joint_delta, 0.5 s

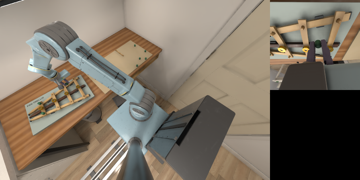R joints -19 47 12 85 -27 57 15, 589 259 962, 0 0 -100, 9 -100 0, 16. Torso joints 579. Base. Camera -17 140 1545, 30 -32 -90, -72 -69 0

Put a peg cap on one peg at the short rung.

R396609484261470650499484 B500500500
